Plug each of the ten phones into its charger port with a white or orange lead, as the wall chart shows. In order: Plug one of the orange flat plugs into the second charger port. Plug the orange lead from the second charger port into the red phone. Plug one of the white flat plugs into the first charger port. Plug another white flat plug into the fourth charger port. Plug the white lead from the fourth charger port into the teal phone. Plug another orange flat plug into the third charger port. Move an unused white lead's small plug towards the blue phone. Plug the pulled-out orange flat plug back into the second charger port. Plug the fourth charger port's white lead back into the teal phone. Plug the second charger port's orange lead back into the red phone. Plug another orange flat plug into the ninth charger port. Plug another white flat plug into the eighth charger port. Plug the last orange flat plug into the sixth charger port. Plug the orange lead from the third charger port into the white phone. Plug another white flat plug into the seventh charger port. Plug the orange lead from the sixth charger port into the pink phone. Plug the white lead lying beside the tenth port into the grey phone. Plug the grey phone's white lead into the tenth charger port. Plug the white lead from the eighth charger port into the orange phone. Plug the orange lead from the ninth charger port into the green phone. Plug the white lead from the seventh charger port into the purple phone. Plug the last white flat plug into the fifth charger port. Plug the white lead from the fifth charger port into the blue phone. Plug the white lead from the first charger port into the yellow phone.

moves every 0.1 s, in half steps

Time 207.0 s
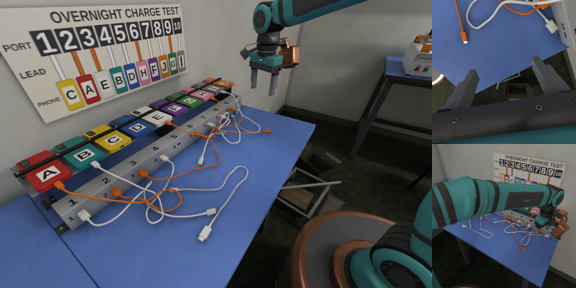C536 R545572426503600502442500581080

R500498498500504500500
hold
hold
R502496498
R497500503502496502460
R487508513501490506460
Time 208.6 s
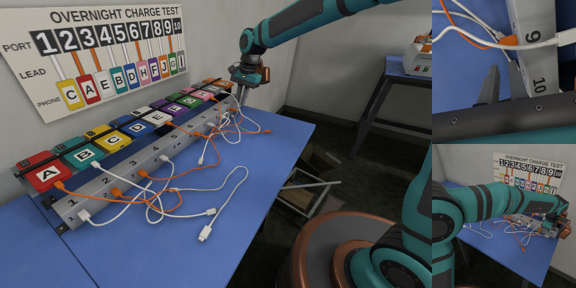C536 R526591440484599499421488560015

R494510501
hold
hold
R498514498
R497530497
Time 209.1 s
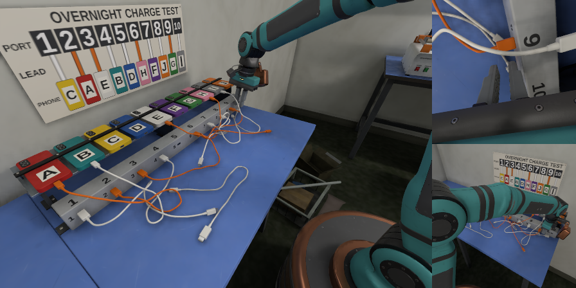C536 R525594440484599499421488560015

R495542497
R494546499
R494542499500502500500
R496534499
hold
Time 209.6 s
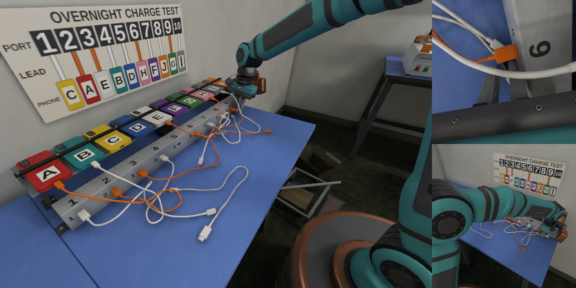C536 R524602440484599499421488560015

R500508498
hold
R500500498500500500485
hold
hold
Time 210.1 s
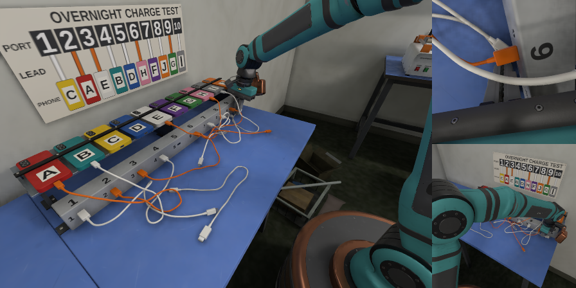C536 R523603440484599499421488560003

R502498498
hold
hold
R518496494505500495500
R535496489508498492500
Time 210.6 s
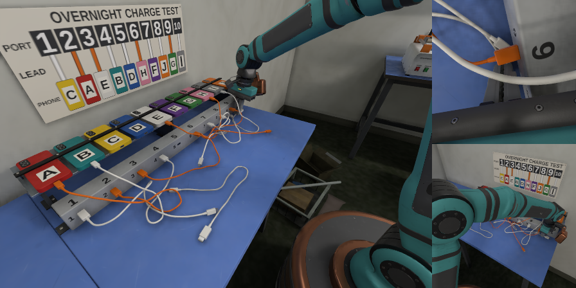C536 R524603440485599500421488560003

R551494485514490485500
R557492484518480482500
R553494485526464475500
R546494486533448472500
R541494489539434472500
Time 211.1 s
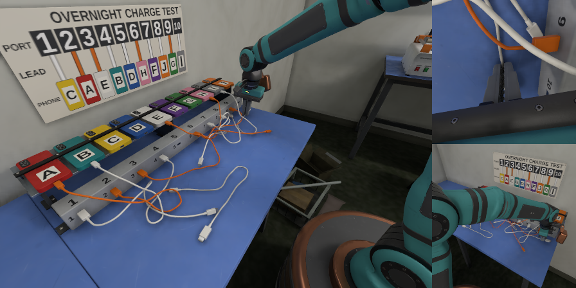C536 R534603437497599513410492542004

R537494490545426473500
R532492493548422478500
R528494496547420484500
R514496503539416492500
R499498512527410498500
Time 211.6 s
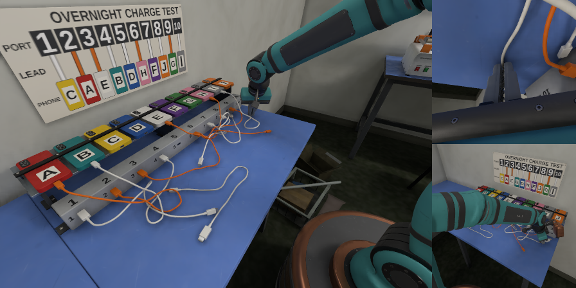C536 R539602436495592539400499490004

R490500518518412502500
R487500522514416503500
R487498522511420505500
R485498519509424506500
R488498518507434506500
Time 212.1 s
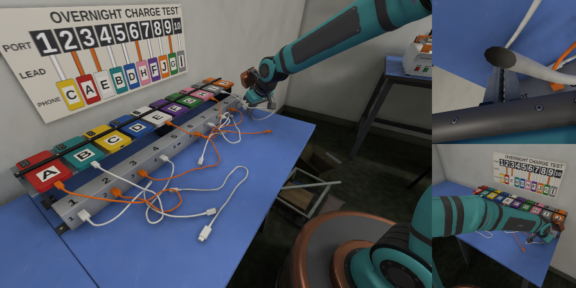C536 R536602440473589537420500440004

R489498514505448505500
R492498510505464505500
hold
R500498502502490502500
hold
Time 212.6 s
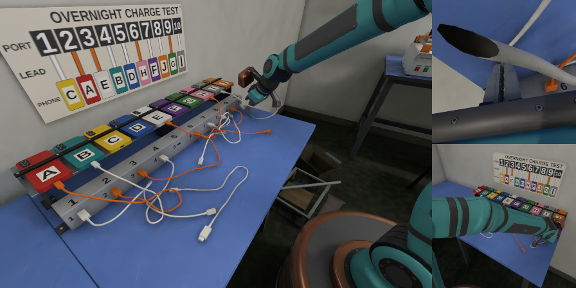C536 R535602442464587532433500425004

hold
hold
hold
hold
hold
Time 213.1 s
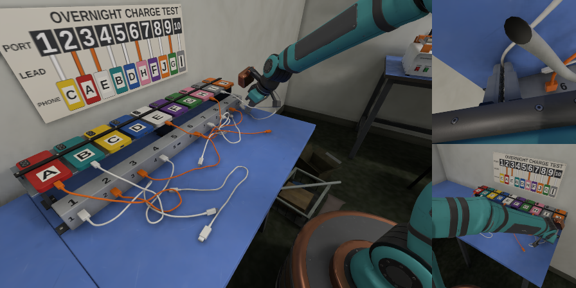C536 R535602442464587532434500425004

hold
hold
hold
hold
hold
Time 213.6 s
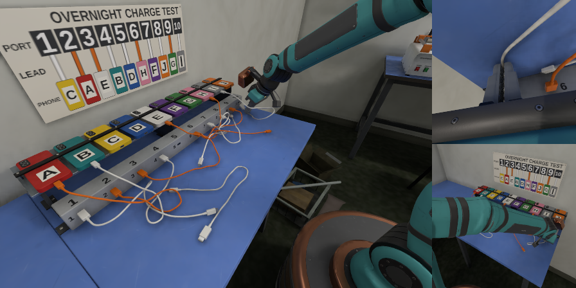C536 R535602442464587532434500425004

hold
R498500500502508502510
R498500500502514502509
R496500499
R498498500502508502500
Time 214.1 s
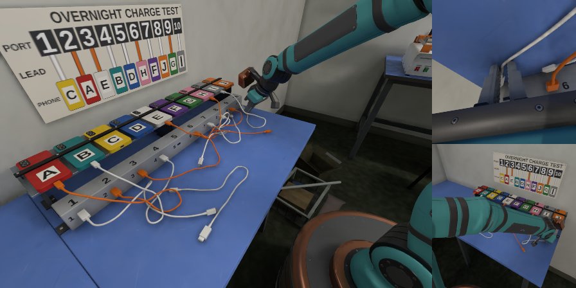C536 R534603442465587535430500429013

hold
hold
hold
hold
hold
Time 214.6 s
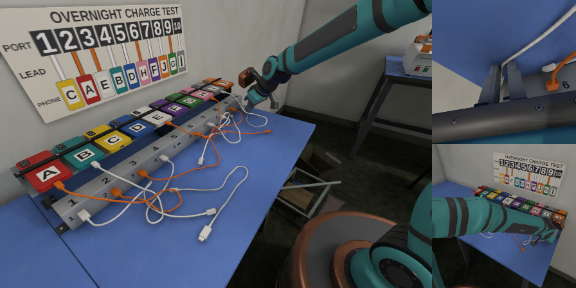C536 R534603442465587535429499429013

hold
hold
hold
hold
hold
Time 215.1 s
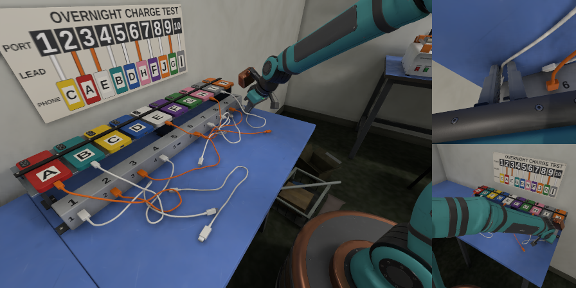C536 R534603442464587535429499429013

hold
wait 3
R504498501502504500500
R507498504502508500504
R510498508504512501500
R514498509504514501508
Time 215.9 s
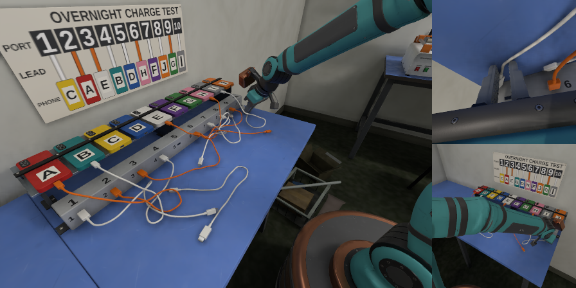C536 R535603443465586537427500432016

R516498512503516503500
R516498510503516503506
R516498510503514503500
R513498507504512501504
R511498505502508500500
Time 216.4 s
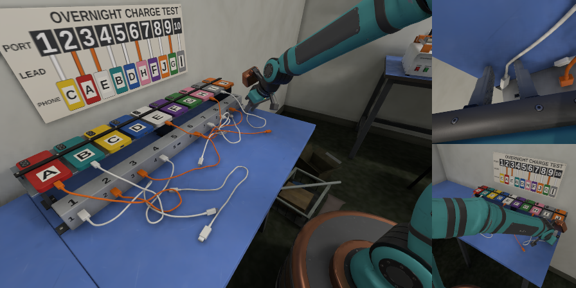C536 R537603445468585542421500439031

hold
R504498501
hold
hold
R488494518504504501505
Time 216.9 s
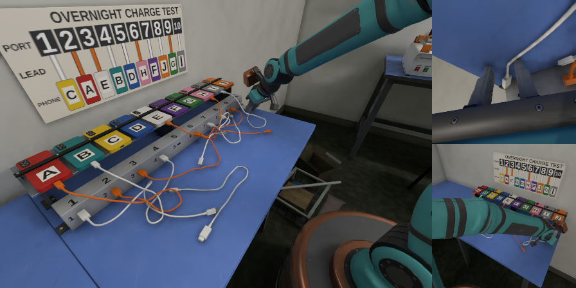C536 R538603445469585543420500440031

R474492535505508503500
R470492543505510503500
R475496538505510503464
R486498526506508499500
R493498513507508497500
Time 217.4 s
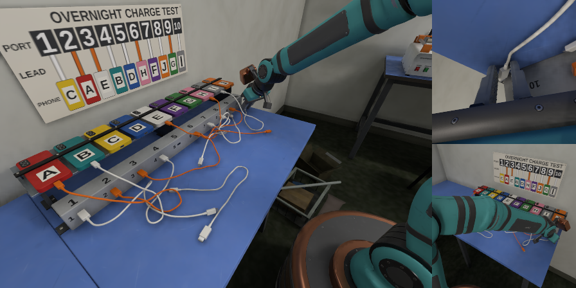C536 R534602451470583547417501445017

R497500505506506493500
R493504503506506493500
hold
hold
hold
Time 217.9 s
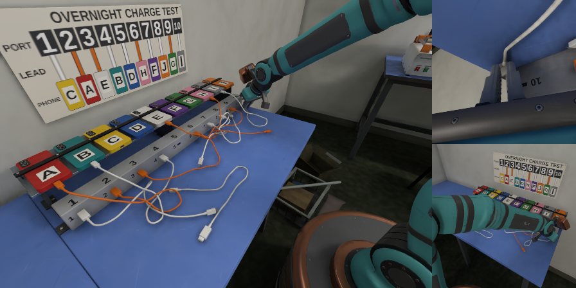C536 R534601452476583551414506449010

R493508503500498500500
hold
hold
hold
hold
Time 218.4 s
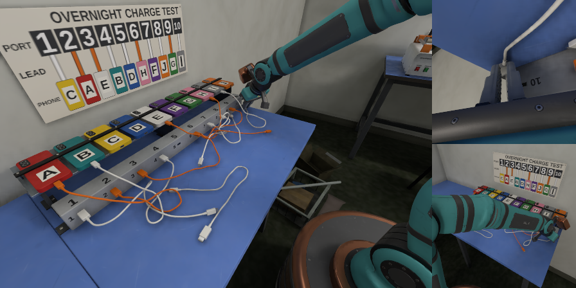C536 R534601452476583551414507450010

hold
R498502500
R500498498
R502498498
R500498498500496502514
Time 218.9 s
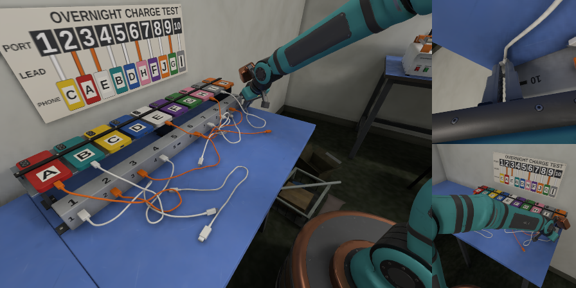C536 R534600452476583551414507449000

R496508499
R493508503497496503500
R495506503
hold
hold
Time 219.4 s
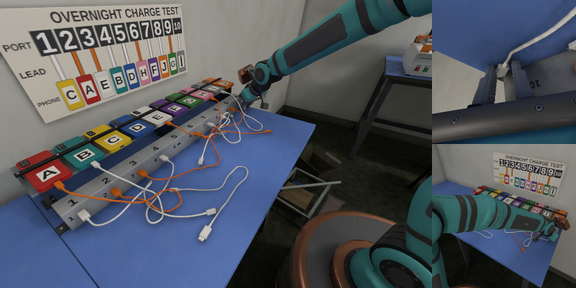C536 R533602452474583549415505447024

R500498498
hold
R500498498500500500476
hold
hold
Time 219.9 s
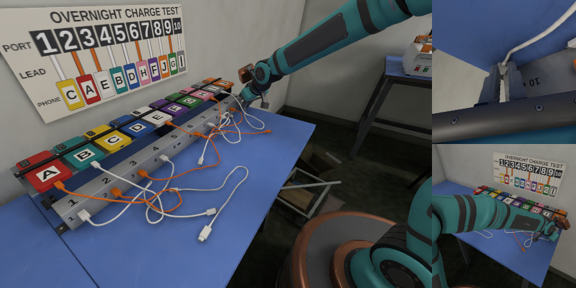C536 R533601452474583550415505448000

R500504498500500500500
hold
hold
hold
R503502497496518501522
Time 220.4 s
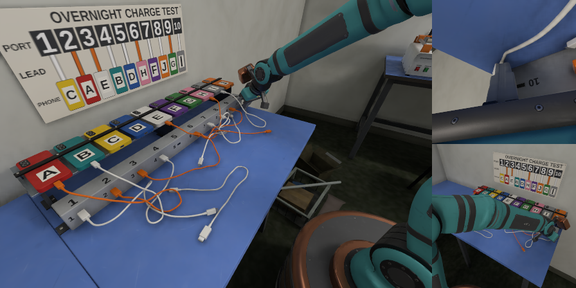C536 R533601452474583550415505448000

R504498491493538503500
R505500489493554505500
R505504487493560505500
R505504489495548503500
R504504493498532502478
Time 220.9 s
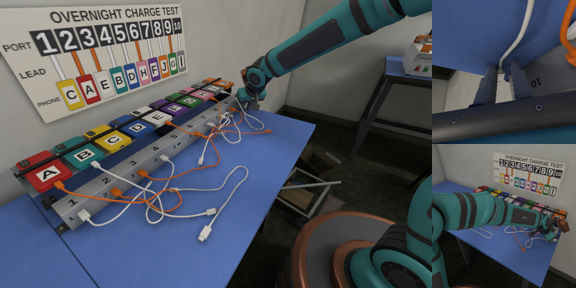C536 R534603451488585552403501476022

hold
hold
hold
hold
hold
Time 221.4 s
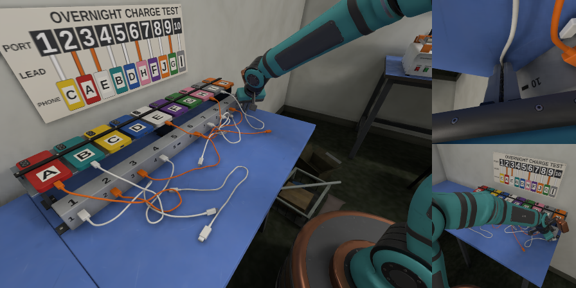C536 R533603450490585552402500481002

hold
R505500497500498500500
R508498490498490500500
R514498483496482499500
R517496479494472499500
R517496479494468499500
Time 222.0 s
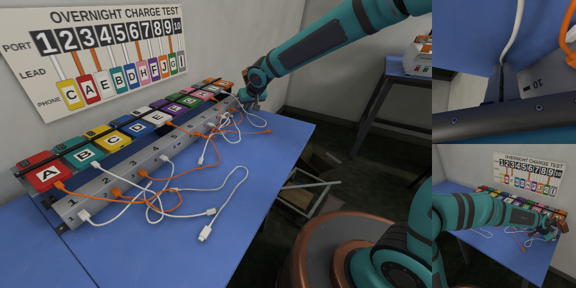C536 R535603449487585551403500474002

R513496487494464499500
R510496490494462499500
R510496494496462499500
R510496494496462499500
R509496496497462497500
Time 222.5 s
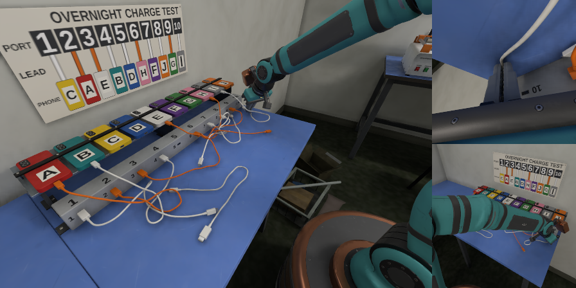C536 R537603447476587543412500452002

R509498496497462497500
R505498497497462497500
R504498499497462497500
R502498500497462497500
R500498500497462497500
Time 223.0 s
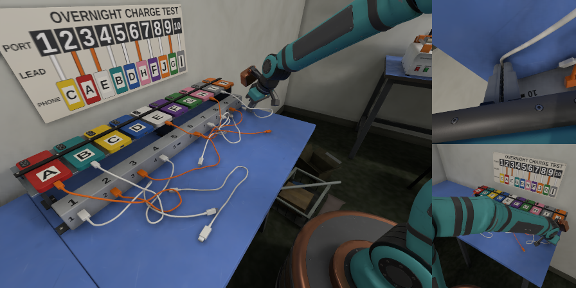C536 R538603447469589534427501432002

R500498502497462497500
R502498502498462500500
R502498502498466500500
R500498500498470500500
hold
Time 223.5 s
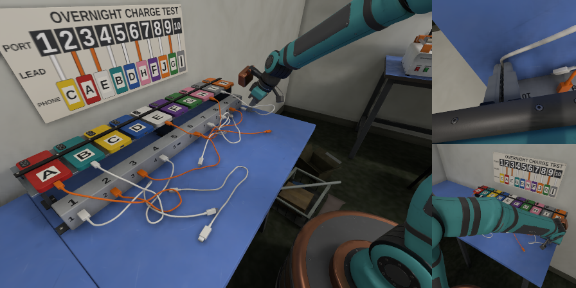C536 R538603447463589525445500416002

hold
hold
hold
hold
R495496503500504500535
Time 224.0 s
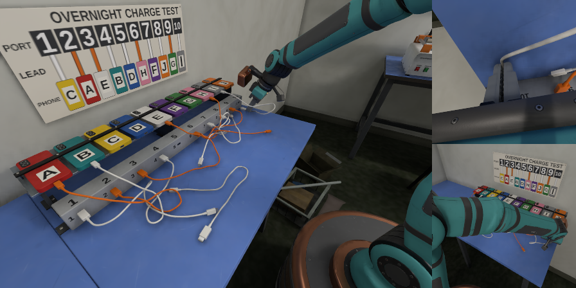C536 R537603447462590523449500414002

R486494509500510500500
R474494517500520500500
R465494521502526500500
R469498518502524500500
R477500511502518500500
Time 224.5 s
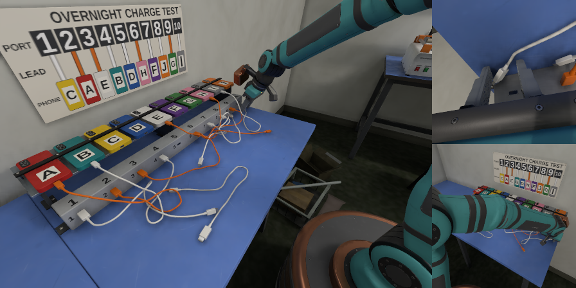C536 R532602450465590527439500421037

hold
hold
hold
hold
R500498498500500502462
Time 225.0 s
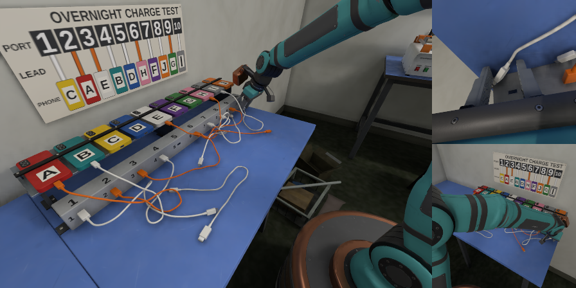C536 R531603451466590529436501423037

hold
hold
hold
hold
hold
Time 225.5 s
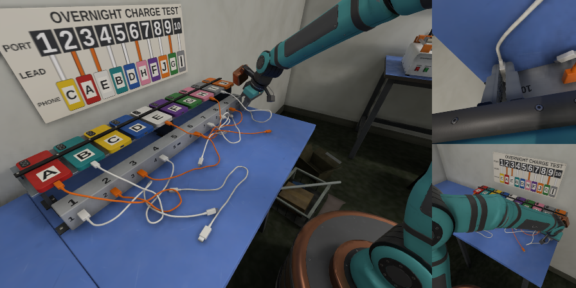C536 R531603451466589528436500423007

hold
R509488496493496505500
R516478491486492509500
R521470486472488516500
R522466484462484522500
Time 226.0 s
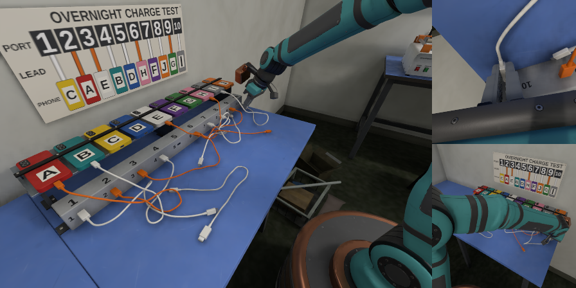C536 R533600450461590520439491421007

R516466485453482526500
R511468488448482529500
R508470490444482531500
R508472492444482531500
R508472492444482533500
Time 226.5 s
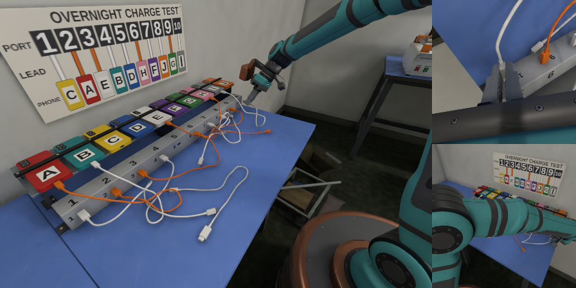C536 R535595448445582485453455424007

R508472492444484533500
R506476491442486532500
R504480493440488530500
R501490494440490530500
R499494494439490527500
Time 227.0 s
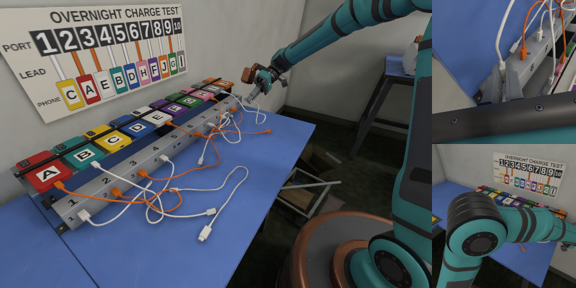C536 R536592447433558454471422444007

R497498493438492529500
R497500495438494529500
R497502497438496529500
R496504499441498528500
R494506501447500527500
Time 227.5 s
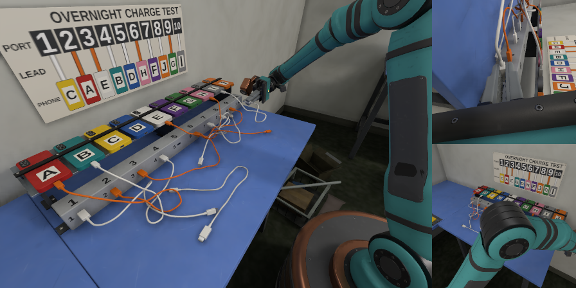C536 R535593446427524436488403478007

R489508502456500523500
R487512503465500519500
R487514503472500514500
R489512504481500510500
R496506501
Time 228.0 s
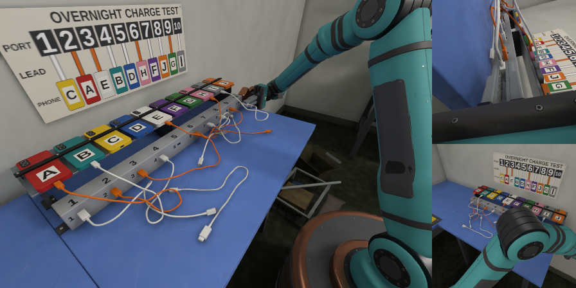C536 R532595447426502433499400499007

R498500500
hold
hold
hold
hold
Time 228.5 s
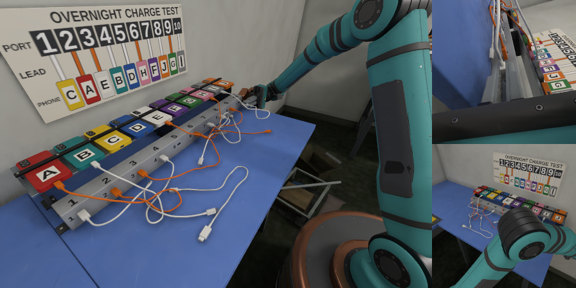C536 R532596447426500433499400500007

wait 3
R500496500
R495496503
R491496504
R489496506
R488496508
